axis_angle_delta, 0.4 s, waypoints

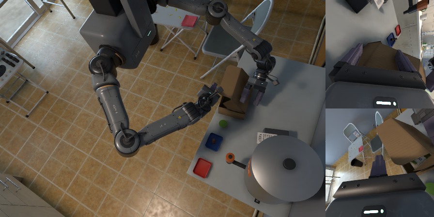R 453 -27 214, -2 87 -49, 89 -20 -40, 0. L 636 -7 114, -9 -82 -56, -62 -40 68, 94. Base. Camera 659 -587 1217, -36 31 -88, 89 41 -22

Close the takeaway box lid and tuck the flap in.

right position: -0.7 0.0 -1.3; rotation: -0.27 0.70 -0.66 1.0
left position: -1.1 -0.2 -0.2; rotation: -0.03 0.96 -0.27 1.8
base: 0.0 0.0 0.0
